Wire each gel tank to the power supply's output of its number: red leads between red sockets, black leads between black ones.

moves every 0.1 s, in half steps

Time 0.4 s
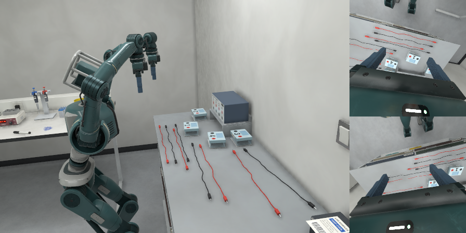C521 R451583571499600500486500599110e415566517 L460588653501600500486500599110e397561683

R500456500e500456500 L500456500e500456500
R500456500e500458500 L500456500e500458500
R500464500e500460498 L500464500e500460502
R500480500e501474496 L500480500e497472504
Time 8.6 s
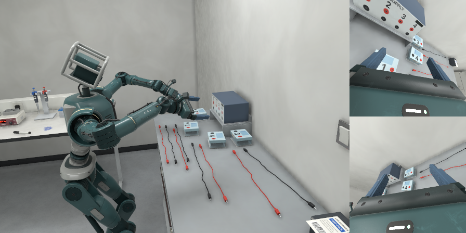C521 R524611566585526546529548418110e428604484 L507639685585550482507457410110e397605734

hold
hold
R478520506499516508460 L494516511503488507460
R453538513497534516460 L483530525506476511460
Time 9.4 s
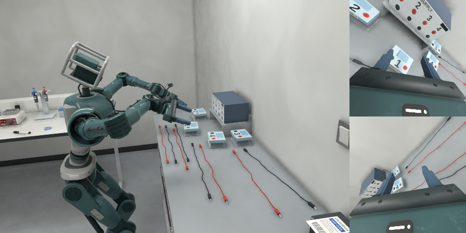C521 R507625571589545505482545413069e438598493 L501650694579561512539466414070e399606734

R456566530494546523460 L475538534508468514500
R465570532494546523466 L476540532508468514500
R475572534494548523500 L476540532507468516500
R485574538494548523500 L476538532507468516500
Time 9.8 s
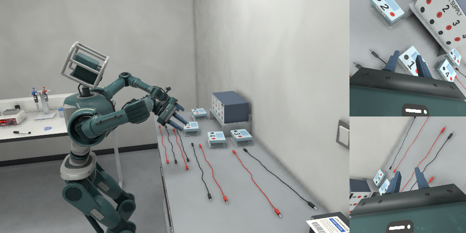C521 R501638577578558476449536422037e454593517 L496657700568567531559475424045e403606732

R494574542494546523500e544500622 L474538532510468514500e529492485
R500574541494546521500e525486625 L474538530510468514500
R503572539494546521500e516494623 L476536528508468514500
R504570542496546522500e516526611 L476540528508470514500
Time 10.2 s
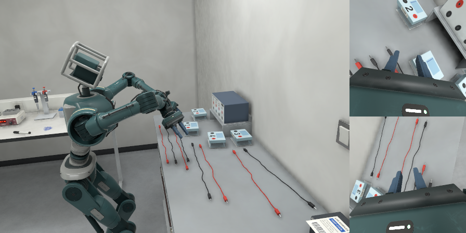C521 R501656587550568446417520448030e461593545 L490667708548570552580488442045e410605728

R505572540496546524500e513546604 L477540526508470514500
R504576535496546524500e505554601 L477542524508468514500
R502576531494544521500 L482546521506474511500
R501576527494540519500 L489548516504482509500
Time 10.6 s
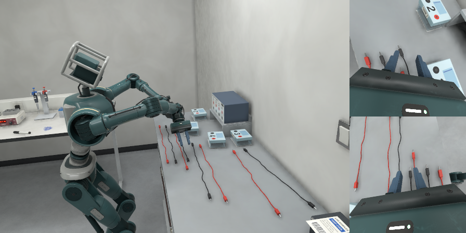C521 R501673595516571431402503480030e463606567 L485677713529571564592499460045e417608724

R502568513498524512500 L494542511503490505500
R504554501 L499532506
R502530498 L500518500
R500510500500500498500 L500506500
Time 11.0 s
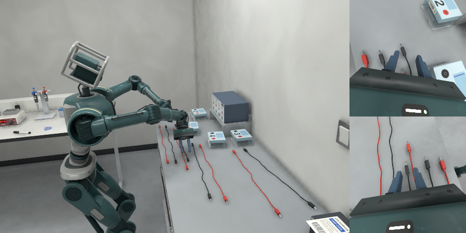C521 R502683596509571430401500487030e462618574 L485683714527570566593500462045e420611723

hold
hold
R506514503500500500479 L500500500498500500494
R511526508
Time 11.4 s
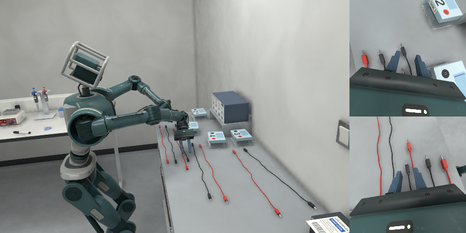C521 R502684596509571430401500487030e462619574 L485683714527571565593500462040e419611723

R507528507
R502522502
R500518500
R500516500
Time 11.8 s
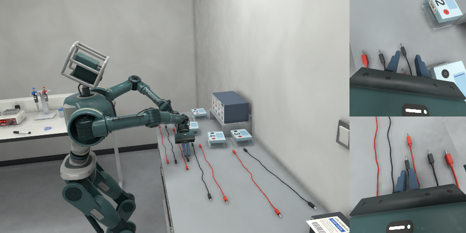C521 R503689597509571430401500487009e461623577 L485683714527571565593499462039e419611723

R500516500
R500514500
R500508500
R500504500502500500513
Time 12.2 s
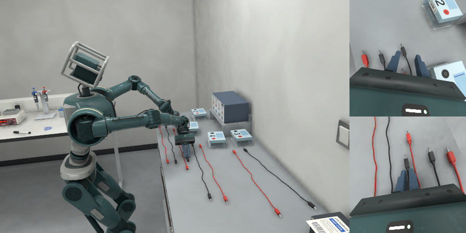C521 R503692597509570430401500487009e461625577 L485683714527571565593499462039e419611723

R500506498
R503506496 L502502502
R508506491 L502510511
R507506485e504492489 L500520520500502502500
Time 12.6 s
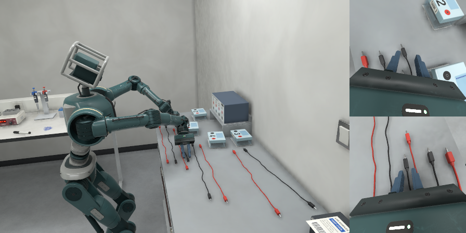C521 R502692597509571430401500487021e461625577 L485683715527571565593499462039e419612724

R507506475e507486485 L499526526500504502500
R506506469e509492475 L499530526500504500500e485528514
R506506469 L501526516e488528512
R505506472 L500522508
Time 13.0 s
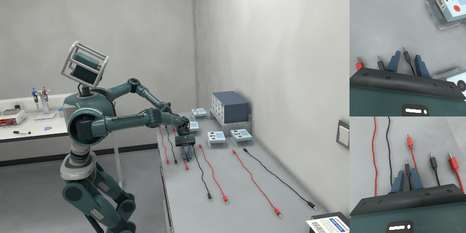C521 R504692593510571431401501487021e463622573 L484690721528571564592500460039e416616726

R504508480 L502518502
R503510486 L500518500
R502512490
hold
hold
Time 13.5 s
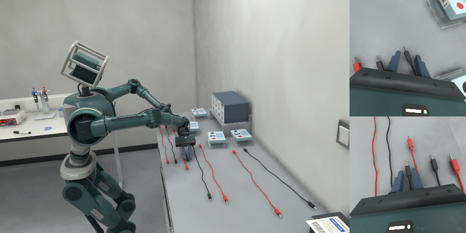C521 R504692592510571431401501487021e463622572 L484692721528571565592500460039e417618726

R502506490 L502504498
R502502490498500502479 L502502498500500500461
R501502492
hold
